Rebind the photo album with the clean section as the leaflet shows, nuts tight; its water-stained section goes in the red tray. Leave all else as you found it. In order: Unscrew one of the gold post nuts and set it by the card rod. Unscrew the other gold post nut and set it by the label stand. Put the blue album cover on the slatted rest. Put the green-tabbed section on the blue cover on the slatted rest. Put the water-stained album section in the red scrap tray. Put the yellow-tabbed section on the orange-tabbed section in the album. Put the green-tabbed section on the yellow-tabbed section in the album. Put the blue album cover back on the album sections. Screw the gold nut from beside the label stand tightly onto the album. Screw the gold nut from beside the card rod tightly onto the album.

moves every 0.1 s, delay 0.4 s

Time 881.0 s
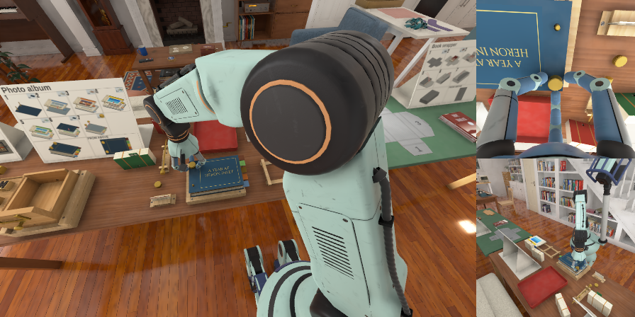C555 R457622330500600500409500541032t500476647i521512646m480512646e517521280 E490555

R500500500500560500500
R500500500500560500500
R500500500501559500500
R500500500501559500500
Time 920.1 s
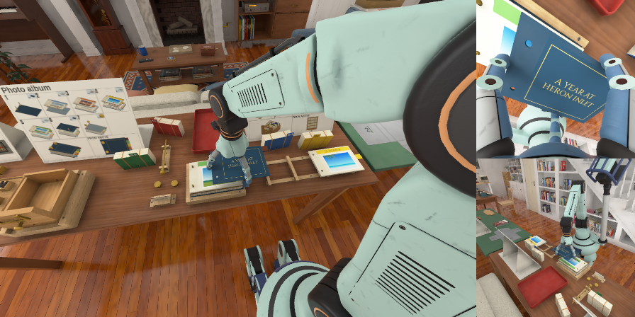C555 R498614326499600500599501517142t500418646i570540646m428540646e541507265 E490555

R542513506499500499500
R528521504
R515528502t499507502i486494504
R506533501t499507502
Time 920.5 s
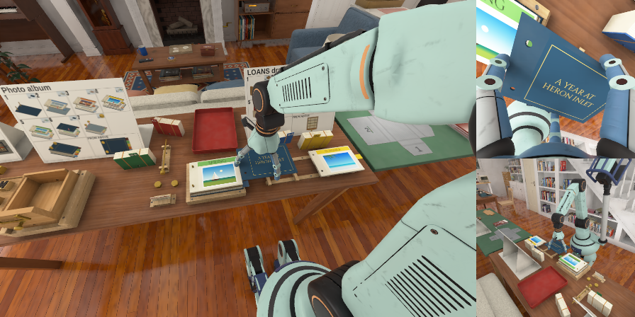C555 R522614330499600500599501517142t500419646i570541646m428540646e547505261 E490555

R501531501t499507502
R500525500t499507502
R500517500t499507502
R500512499t498507502
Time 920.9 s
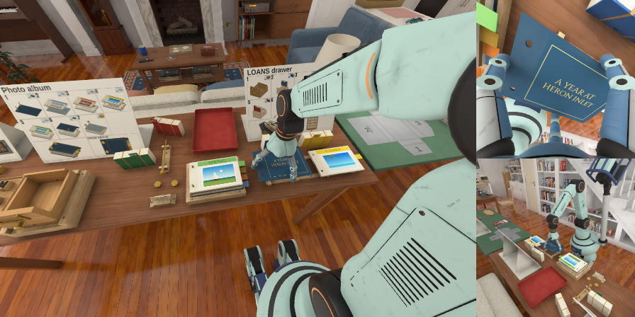C555 R535623331499600499599501517142t500419646i570541646m428540646e547507265 E490555

R500509499t498507503
Rt498506503
R500501500t498507502m516494505
Rt498507502
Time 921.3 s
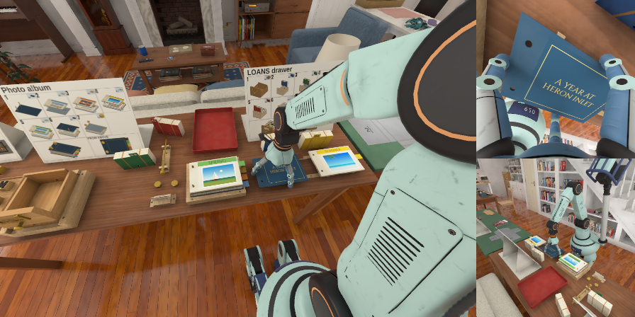C555 R535634332500600499599500517142t500419646i570540646m428540646e546510273 E490555

Rt498507502
Rt499505502i490496504m512496504
Rt500502501i497499502m504499502
Rt500499500i501500500m499500499
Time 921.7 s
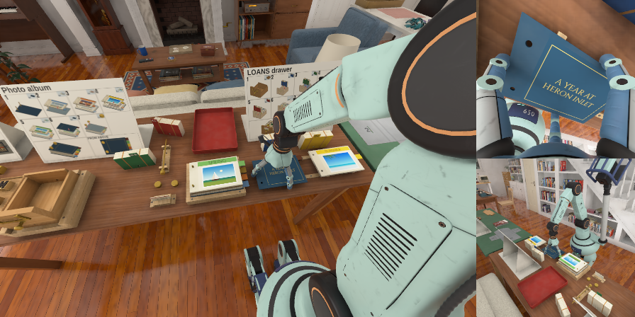C555 R535637332500600499599500517142t500419646i570540646m428540646e546510274 E490555

Rt500497499i502501499m497501498
Rt500495498i504502498m496502497
Rt500488492i511506492m490507492
Rt500490494i509505494m493506495
Rt500494496m496504497
Ri502501498
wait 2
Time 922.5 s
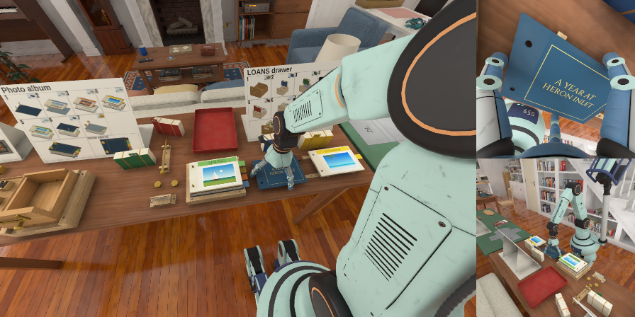C555 R535637332500600499599500517142t500412644i575543644m423543643e546510274 E490555

hold
hold
Ri500500501
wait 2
R500489500i499500500
R500476500
R500469500
R499467500
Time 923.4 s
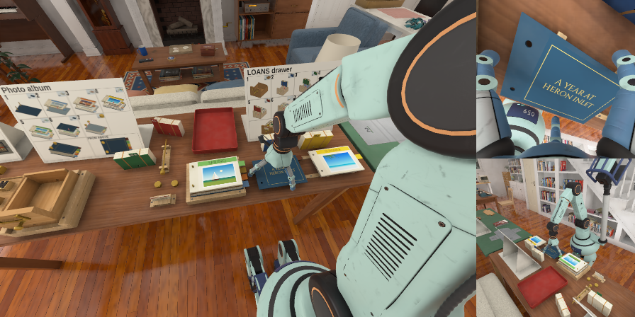C555 R535637332500600499599500517142t500406640i582547639m419547640e546510274 E490555

R494468500
R487470498t500504502i497498502m503498502
R473478496m506497503
R459487495500500500500t500503502m503499502
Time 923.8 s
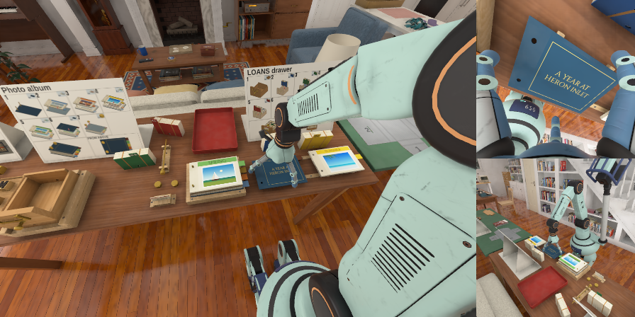C555 R535628332500600500599500517142t500406640i581547640m419547640e547508268 E490555

R450494494t500502501i498499501m504498502
R447499492t500500501i500500501m499500500
R445500492t500502501i498499502m504498502
R444501492t500499500i500500501m499501499
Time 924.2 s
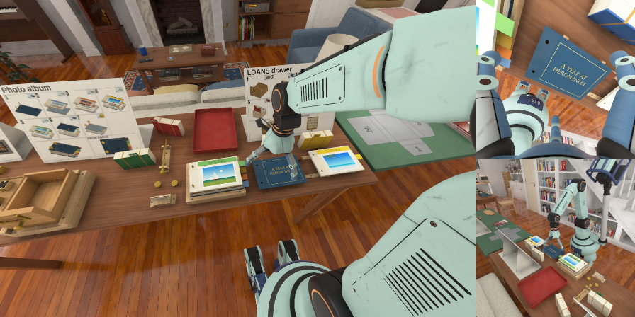C555 R529616331500600500599500516142t500409641i579546641m421545641e547505261 E490555

R444501493
R446501493500500501500t500499500
R447501492
R452502493
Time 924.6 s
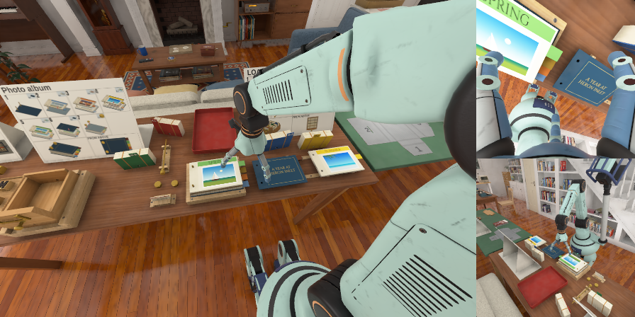C555 R506614327501600500599499516142t500410642i578545642m423544643e543506264 E490555

R467508495500500501500
R484514498
R495510500
hold
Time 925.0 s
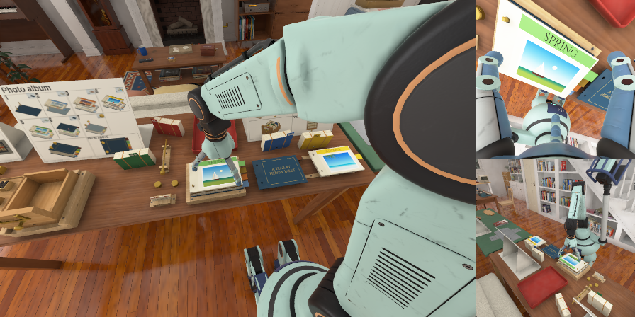C555 R483614324501600500599499516142t500410642i578545642m423545642e535510269 E490555

hold
hold
hold
hold
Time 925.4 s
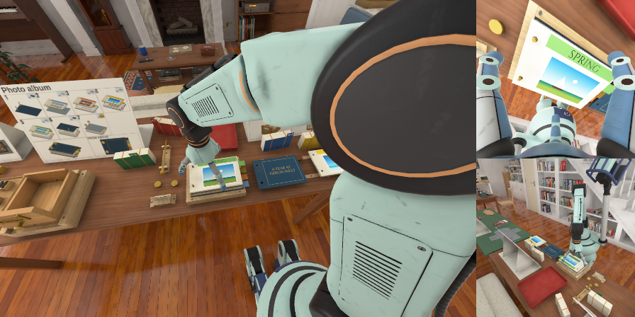C555 R473618323501600500599499516142t500410642i578545642m422545642e529512272 E490555

hold
R500507500
R500513501500499500500
R500513501
R500512500
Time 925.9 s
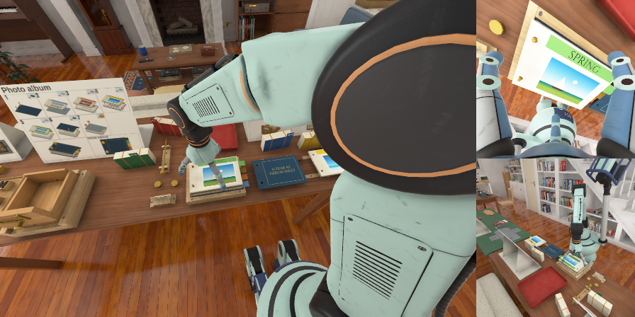C555 R473618323500600500599500516142t500410642i578545642m422545642e529512272 E490555

R500511500
R500510500
hold
R500502500
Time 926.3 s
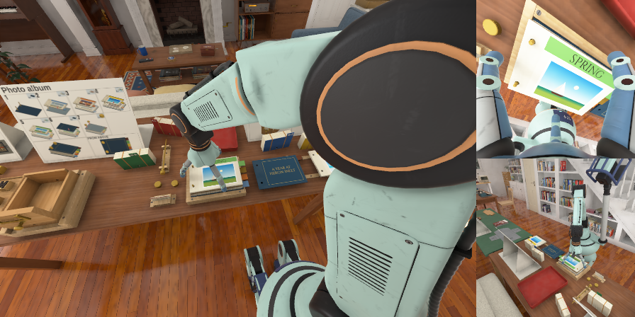C555 R473623323500600500598500517142t500410642i578545642m422545642e528513274 E490555

R500500500
Rt500507504i494497504m503498503
hold
Rt500506503i494496504
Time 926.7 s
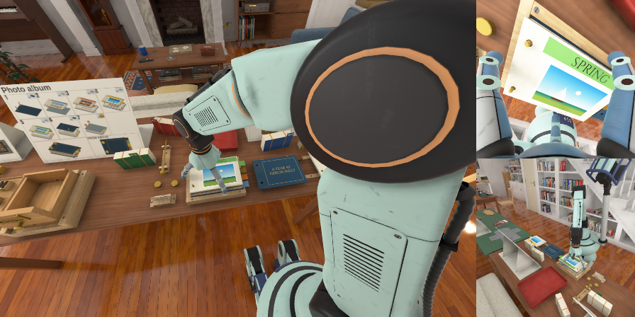C555 R473626323500600500598500517142t500410642i578545642m422545642e527514275 E490555

Rt500503501i493496502m505497503
Rt500502501i494496501m506496503
Rt500497498
Ri501501500m504497501
Rt500501500i499500501m502499501
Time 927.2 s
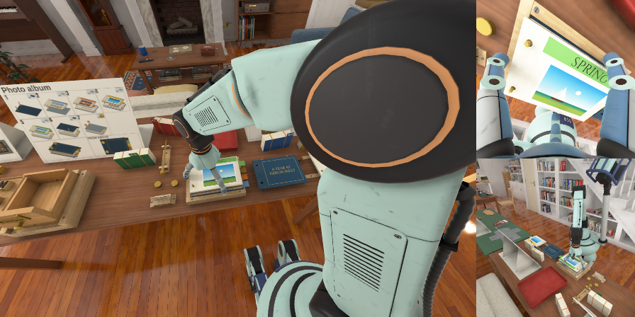C555 R473626323500600500598500517142t500416646i573542646m425544644e527514275 E490555

Rt500506502i493497502m507496502
Rt500510504i487493503m511494504
Rt500510503i486492503m513493504
Rm513494504
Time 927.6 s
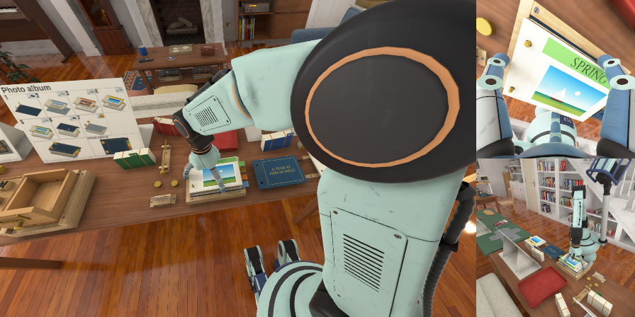C555 R473626323500600500598500517142t500415645i568539647m429540646e527514275 E490555

hold
Ri487494503m513494504
hold
hold
R500496500
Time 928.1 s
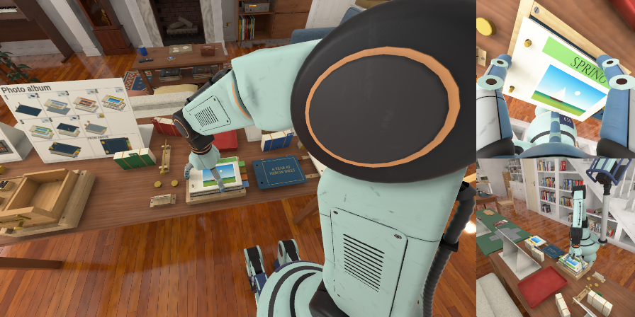C555 R473626323500600500598500517141t500421647i567538647m431539647e527514275 E490555

R501491500
R501487500
R501484500
R502479501
R508476501
R525484503t500506502i486495503
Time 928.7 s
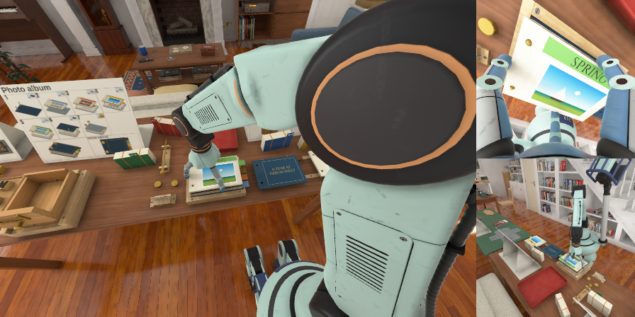C555 R474624323500600500598500517141t500421647i567538647m431539647e527514274 E490555

R542494506
R551499507
R553499507
R553499507m514495504
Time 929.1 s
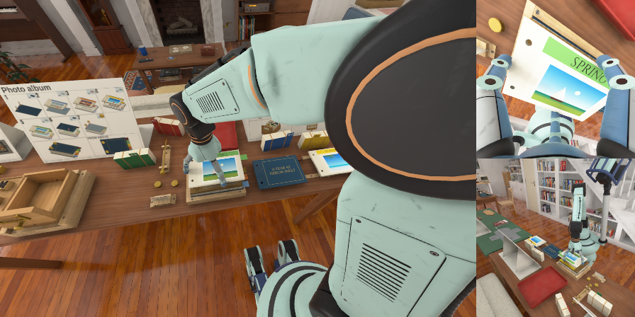C555 R477615323500600500598500517141t500421647i567538647m431539647e531511271 E490555

R554500507
R553500507
R553500507
R551502507
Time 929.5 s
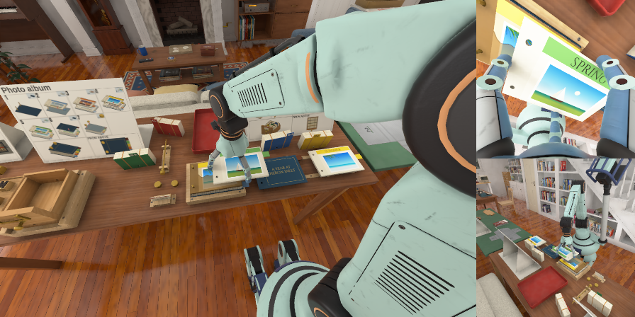C555 R499614326499600500598501517141t500420647i566538647m431538647e540508266 E490555

R548505507
R535515505
R521525503
R509531501
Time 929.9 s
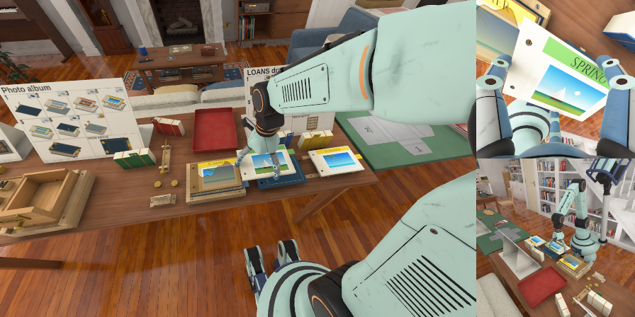C555 R522615330499600500598501517141t500421647i566538647m431538647e546505261 E490555

R502531500500500499500
R500524500i486495504m514496504
R500517500
R500512500
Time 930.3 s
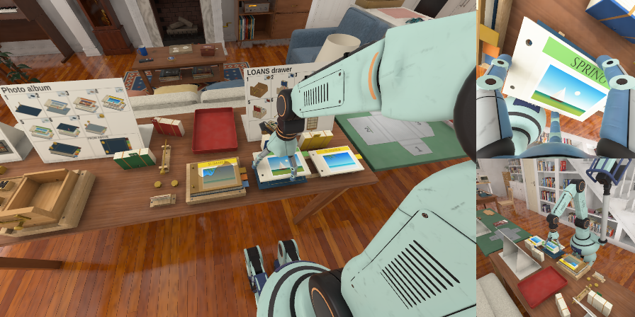C555 R535623331500600500598500517141t500421647i566538647m431538647e548506263 E490555

R500509500
hold
R500501499
hold
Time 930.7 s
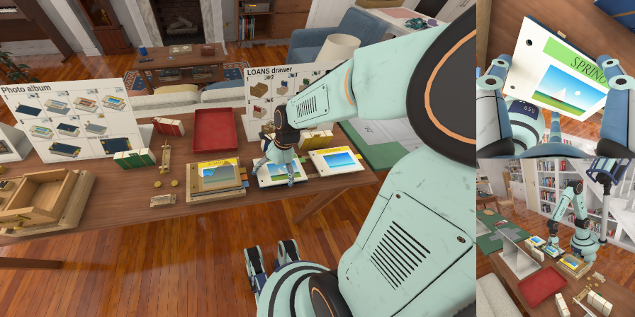C555 R535632332500600500598500517141t500421647i567538647m431539647e546509270 E490555

hold
R500502500t500503501i492497502m507498502
Rt500499500i500500501m500499500
Rt500498500i502501500m498501500
Rt500496499i503502500m497502499
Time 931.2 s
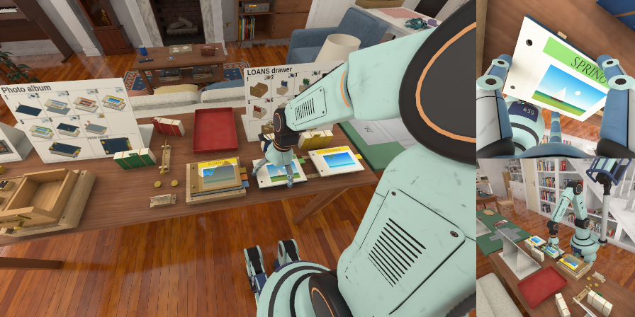C555 R535634332501600500598499517141t500421647i567538647m431539647e546509272 E490555

Rt500490495i508505495m492505495
Rt500492495i509506494m491506494
Ri507504495m494504495
Ri503502498m498502499
hold
Rm501500501
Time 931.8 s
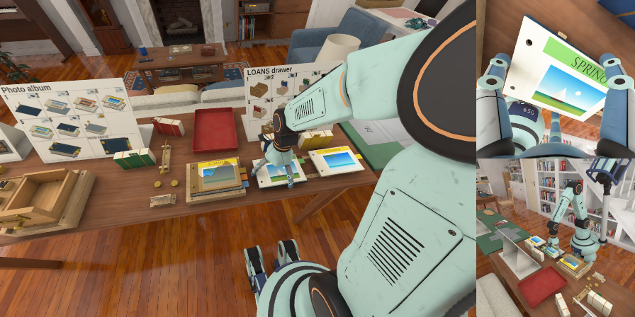C555 R535634332501600500598499517142t500416646i571541646m427541646e546509272 E490555

hold
hold
hold
hold
R500489500
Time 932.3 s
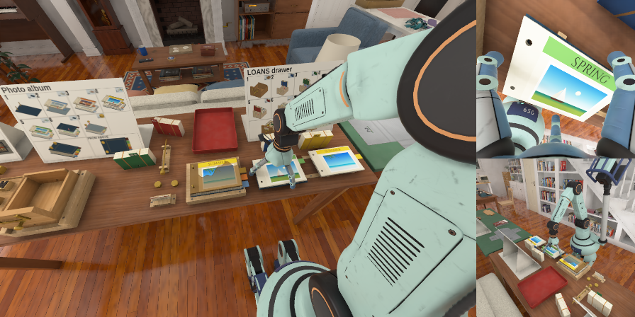C555 R535634332500600500598500517142t500410642i578545642m422545642e546509272 E490555

R500477500
R500470499
R497468499
R490469499
R480474498
R466484496
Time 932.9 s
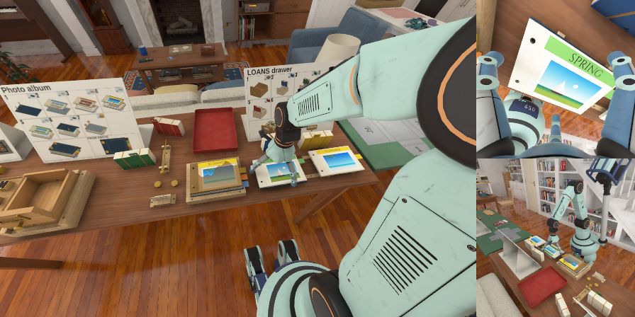C555 R535628331500600500598500517142t500410642i578545642m422545642e547508269 E490555

R454493494
R448498493
R446500492
R446501492
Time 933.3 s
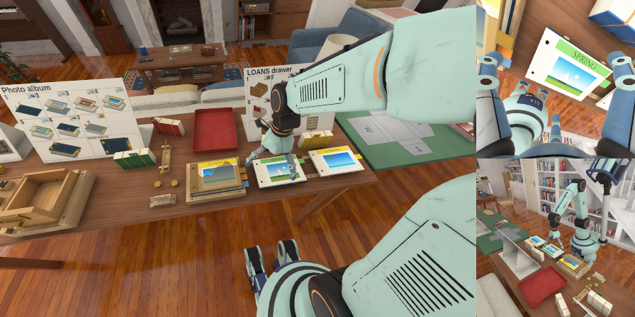C555 R529615331501600500598499517142t500410642i578545642m422545642e548505261 E490555

R446501493500501501500
R445501493
R446501492
R451503493
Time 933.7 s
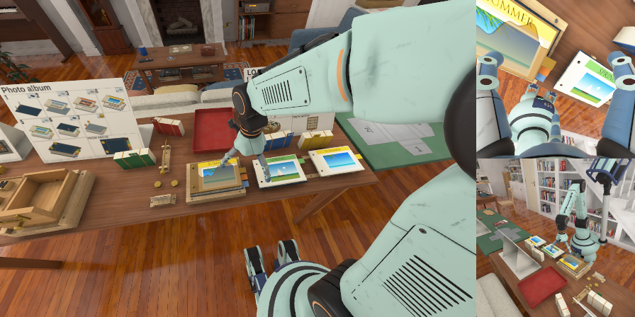C555 R506614327501600500598499517142t500410642i578545642m422545642e544506263 E490555

R457506494
R475512496
R491517499
R499513500
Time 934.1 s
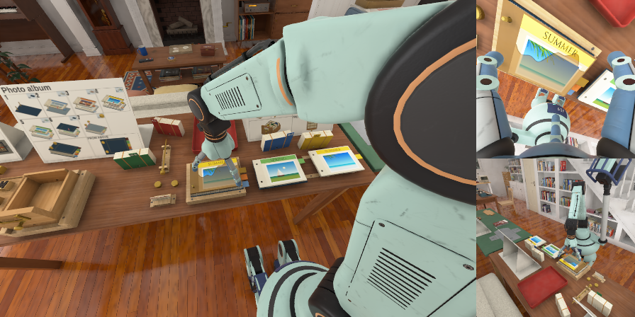C555 R483614324501600500599499516142t500410642i578545642m422545642e536509268 E490555

hold
hold
hold
hold
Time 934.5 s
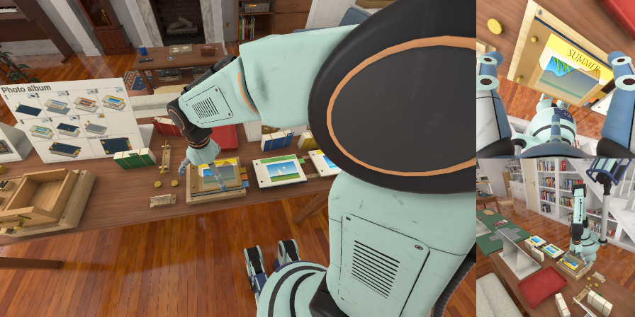C555 R473620322501600500599499516142t500410642i578545642m422545642e529513273 E490555

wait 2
R500506501
R500512502500499500500
R500514501
R500512500
R500510500
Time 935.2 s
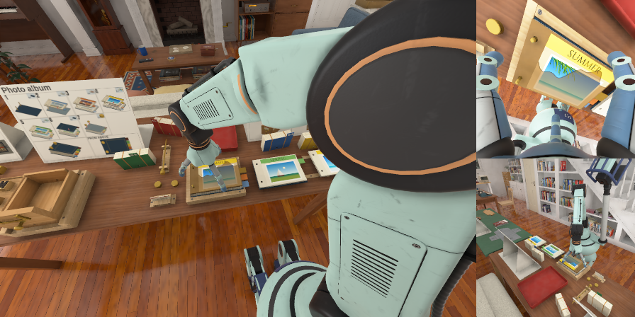C555 R473620322500600500599500516142t500410642i578545642m422545642e529513273 E490555

R500509500
R500506500
hold
hold
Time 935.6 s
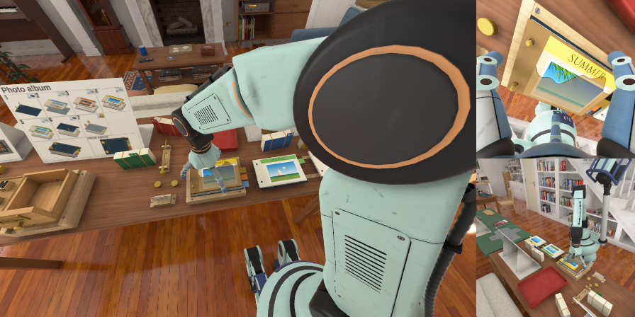C555 R473625323500600500598500517142t500410642i578545642m422545642e527514275 E490555

Rt500504503i496498503m506496504
hold
Rt500504503i496498503
Rt500504502i495497503m505497502
Ri495497502m505497501
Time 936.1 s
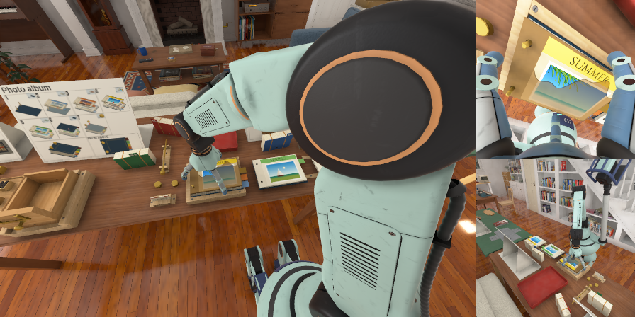C555 R473628323500600500598500517142t500410642i578545642m422545642e526515276 E490555

Rt500503501i495497501
Rt500503501i496498501m501500500
Rt500504500i499500500m499501500
Rt500504500
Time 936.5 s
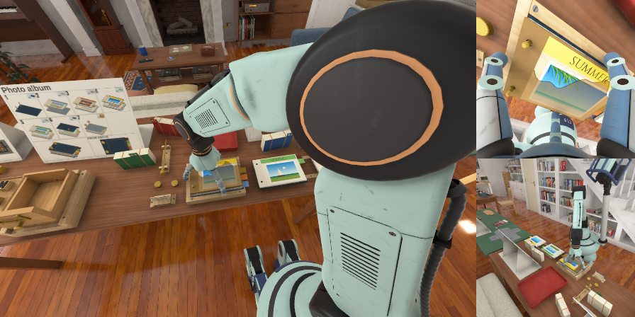C555 R473628323500600500598500517142t500415645i574542645m428541646e526515276 E490555

Rt500505500
Rt500502501i496497501m504497501
Rt500505502i491494503m510494503
R500500500t500509503i486492504m514492504
hold
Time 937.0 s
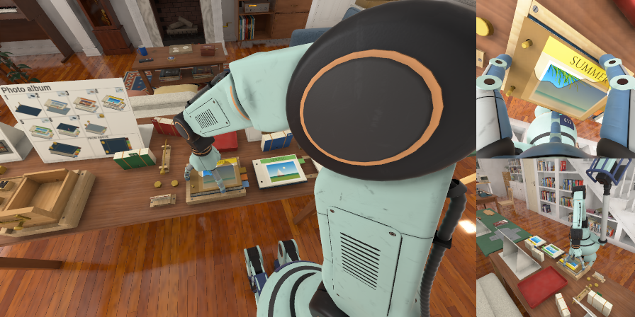C555 R473628323500600500598500517142t500421646i570540646m430541646e526515276 E490555

Rt500509503
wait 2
R500497500
R499492499
R499488499500501500500
R500485500
R500483500
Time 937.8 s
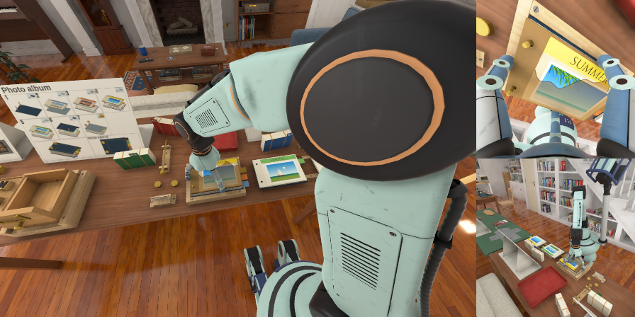C555 R473628323500600500598500517139t500423648i568538647m432539647e526515276 E490555

R500483501500499499500
R500481508500495499500
R500481517500490500500
R500488527500483500500
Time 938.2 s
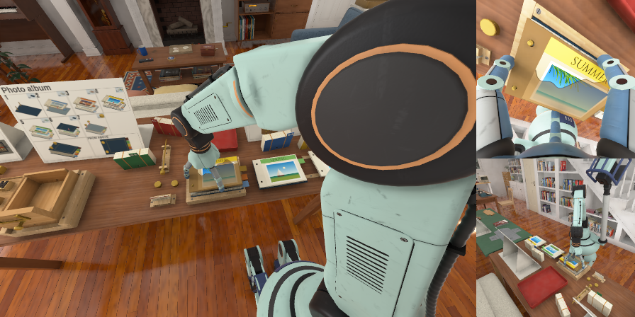C555 R473623323500600500599500516139t500424648i568538647m432539647e528514274 E490555

R500496535500477500500
R500500539500474500500
R500501538500474500500
R499500538500474500500
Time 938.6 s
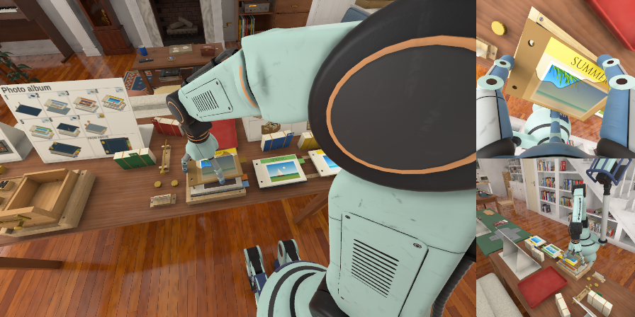C555 R473615326500600500597500524139t500424648i567538647m432539647e529513273 E490555

R499500538500474500500
R500500538500474500500
R500500538501474500500t500506501i487494504m513493504
R500500538501474500500
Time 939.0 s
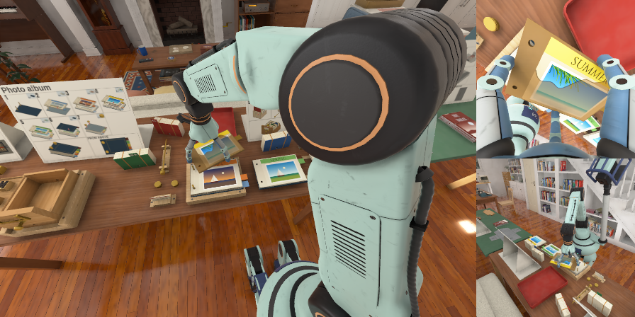C555 R473614342500600500582500558139t500424648i567538647m432538647e525518281 E490555

R499500539500474500500
R499500539500475500500
R499501538501475500500
R500503538501474500500m514495504
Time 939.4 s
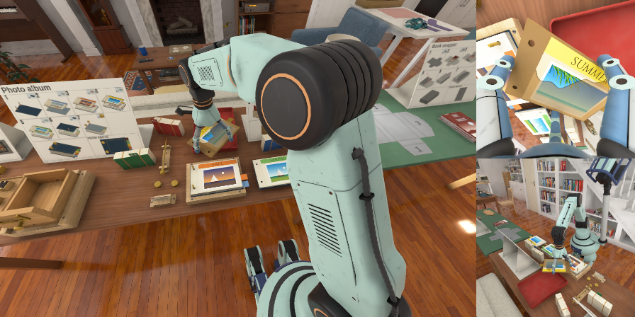C555 R473614359501600499553500585139t500424648i567538647m432538647e521527291 E490555

R499507536500476500500
R500517524500484500500
R500526513501491500500
R500526505
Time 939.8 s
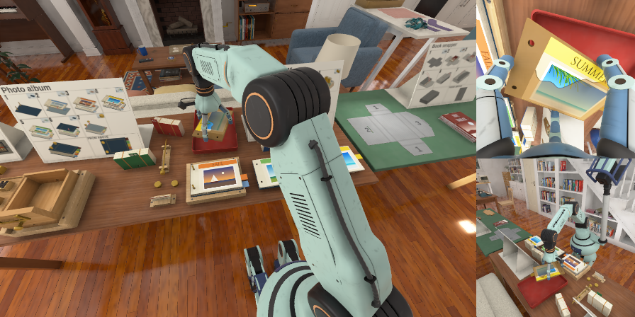C555 R473614376501600500517500599139t500423647i567538648m432538647e517540302 E490555

R500523501
R500513500
R500504500
hold
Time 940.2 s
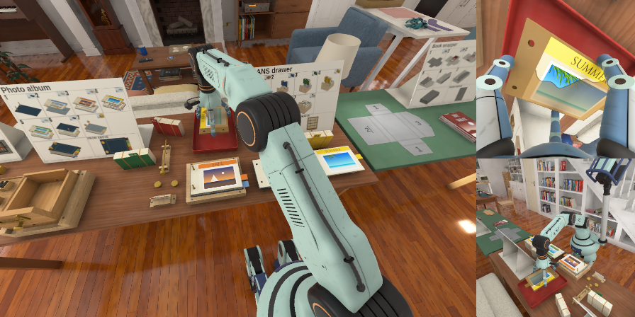C555 R473621386501600499490501600139t500423647i567538647m432538647e514555311 E490555

hold
hold
hold
hold
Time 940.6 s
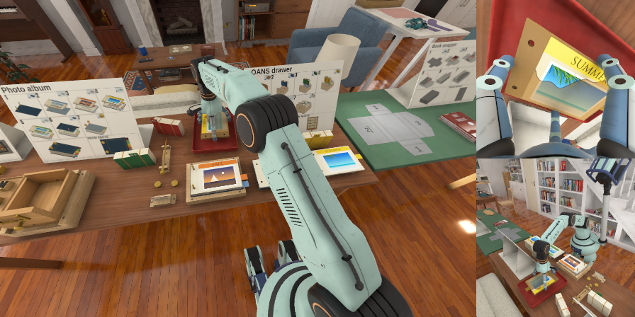C555 R473628387501600500490500600139t500423647i567538647m432538647e514556311 E490555

R498505500
R496511499
R497514499
R499514500
R500513500501500501500
R500511500
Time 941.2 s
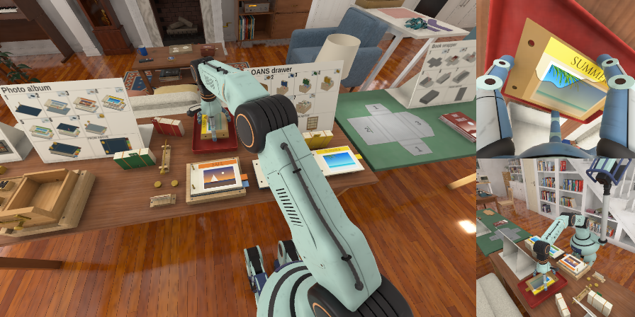C555 R472629387501600500490500600139t500423647i567538647m432538647e514556312 E490555

R500508500
R500507500
hold
hold
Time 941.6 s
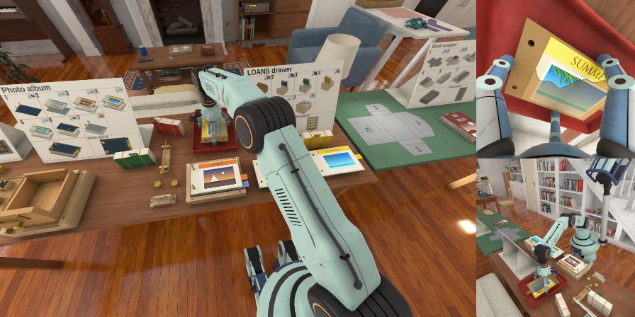C555 R472635387501600501490499600139t500423647i567538647m432538647e513558312 E490555

hold
R500502500t500503501i493498502m507497502
Rt500501500i500500501m500500501
Rt500498500i502501500m498501500
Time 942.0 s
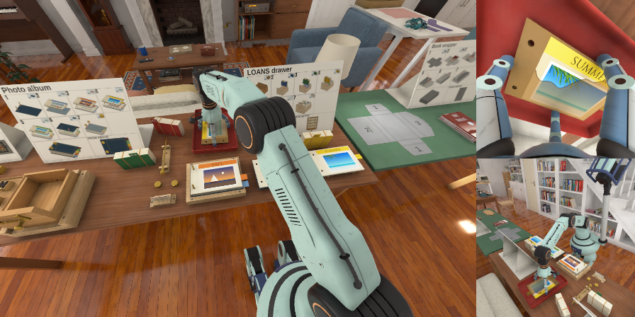C555 R471637387500600501490499600139t500423647i568538647m432538647e513558312 E490555

Rt500496500i503502499m497502499
Rt500487495i509506494m491505494
Rt500486493i511508493m489507493
Rt500487492i511508492m493505495
Rt500496497i504503497m498502498
Rt500501500i499500500
Rt500503502i498499502
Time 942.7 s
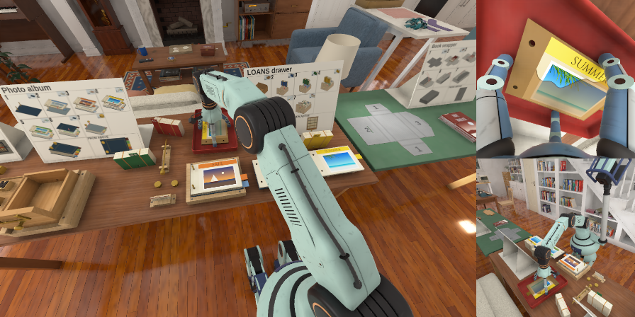C555 R472638387500600501490499600142t500418647i571540646m428540646e513558312 E490555

hold
hold
hold
hold
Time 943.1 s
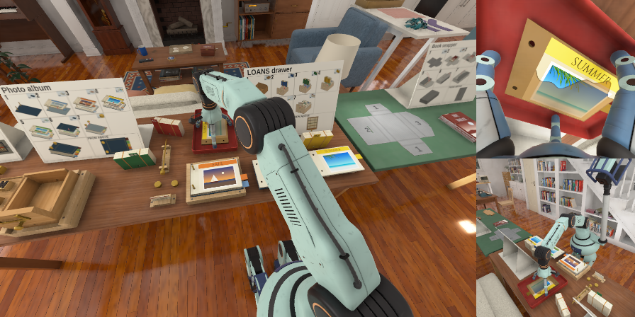C555 R472638387500600501490499600142t500408640i580546640m422545642e513558312 E490555

R500488500
R500475500
R500468500
R500467500
R500465500
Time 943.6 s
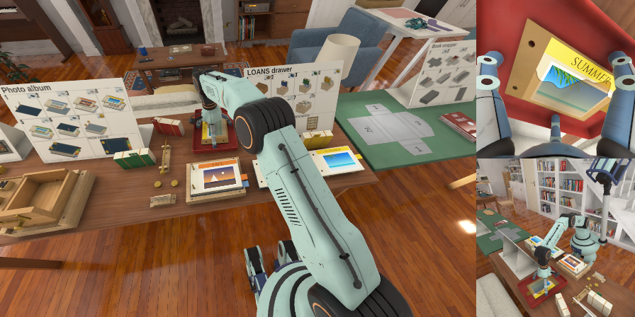C555 R472638387500600501490499600142t500410642i578545642m422545642e513558312 E490555

R500466498499501500500
R504469491499503500500
R509474483500505499500
R517480470500509499500
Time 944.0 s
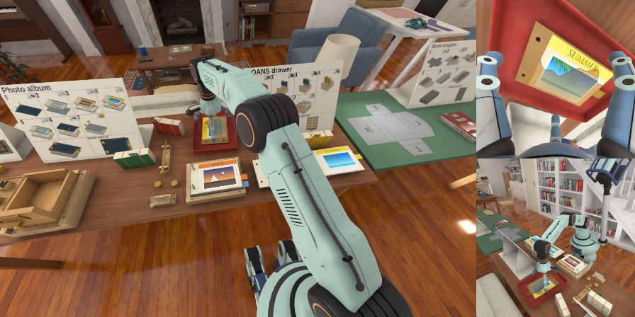C555 R472625387500600501490499600142t500410642i578545642m422545642e514555311 E490555

R523490459500513500500
R527497453500515500500
R529499450500516500500
R529500451499516500500
